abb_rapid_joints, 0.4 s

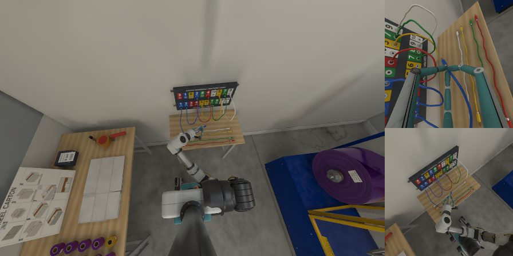R joints 8 -11 -40 108 -60 -105 -116, 502 -121 180, 54 -58 -60, -39 46 -80, 5, tips 0 -13 200, 7 -1 196, -7 0 196. Torso joints 432. Base. Camera 43 -8 1137, 45 -4 -89, -9 -100 0
MoveAbsJ [7.6,-11.4,-39.9,108.4,-60.2,-105.2,-116.3], vmax, fine, tool0;
g_MoveTo 4.8;
Set_thumb [0.0,-12.7,200.3];
Set_index [6.8,-0.5,195.8];
Set_middle [-6.9,-0.3,195.9];
Set_torso [431.9];
Set_base [0.0,0.0,0.0];

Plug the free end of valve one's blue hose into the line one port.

MoveAbsJ [12.0,-10.1,-47.8,127.7,-50.7,-105.4,-142.9], vmax, fine, tool0;
g_MoveTo 11.0;
Set_thumb [0.0,-8.9,199.4];
Set_index [-11.6,-6.6,187.6];
Set_middle [11.9,-6.4,187.7];
Set_base [0.0,-0.1,0.0];
